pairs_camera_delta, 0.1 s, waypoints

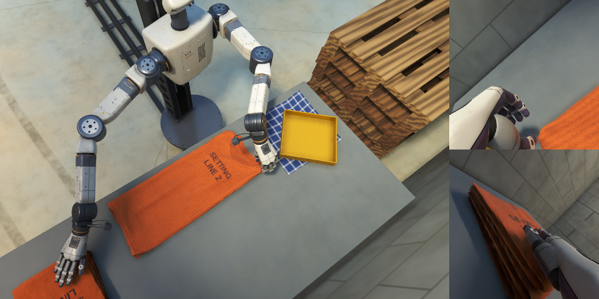R -567 446 1090, -13 72 68, -24 64 -73, 30, tips 56 104 74, 27 143 97, 4 154 102, -18 145 97, -40 120 88. L 157 64 1181, -2 40 91, -52 -78 34, 31, tips 15 -24 124, 21 -70 125, 4 -70 125, -13 -69 122, -28 -72 110. Base. Camera 2006, 2 -40 -91

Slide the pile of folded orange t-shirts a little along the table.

R: position x=-1 y=+1 z=+3 grip=+1 thumb thumb_x=+0 thumb_y=+0 thumb_z=+0 index index_x=+0 index_y=+0 index_z=+0 middle middle_x=+0 middle_y=-1 middle_z=+1 ring ring_x=+0 ring_y=+0 ring_z=+0 little little_x=-1 little_y=+2 little_z=-3 | L: position x=+0 y=+0 z=+0 rotation rx=+0.0 ry=+0.2 rz=+0.1 thumb thumb_x=+0 thumb_y=+1 thumb_z=+0 index index_x=+0 index_y=+0 index_z=+1 middle middle_x=+0 middle_y=+0 middle_z=+0 ring ring_x=+0 ring_y=+0 ring_z=+0 little little_x=+0 little_y=+0 little_z=+0 | base forward=+0 left=+0 turn_left=+0.0
